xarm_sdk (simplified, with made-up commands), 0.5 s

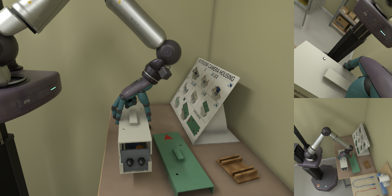R 428 94 155, 0 0 -100, -96 -28 0, 85, tips 16 -3 125, 23 98 127, 7 97 126, -10 43 56, -22 42 51. Base. Camera 586 -491 455, -18 92 -35, 98 19 0
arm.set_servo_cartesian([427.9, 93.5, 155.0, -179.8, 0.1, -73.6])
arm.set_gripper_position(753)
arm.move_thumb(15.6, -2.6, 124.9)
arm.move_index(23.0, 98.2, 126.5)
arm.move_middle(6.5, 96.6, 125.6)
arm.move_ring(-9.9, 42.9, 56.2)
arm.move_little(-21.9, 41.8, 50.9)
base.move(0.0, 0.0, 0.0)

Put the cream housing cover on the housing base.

arm.set_servo_cartesian([427.4, 94.8, 128.2, -179.5, -0.5, -73.6])
arm.set_gripper_position(622)
arm.move_thumb(16.2, 28.8, 124.9)
arm.move_index(22.2, 86.8, 128.6)
arm.move_middle(5.5, 77.6, 124.2)
arm.move_ring(-10.0, 43.1, 56.1)
arm.move_little(-21.5, 41.8, 50.8)
base.move(0.0, -0.1, 0.0)
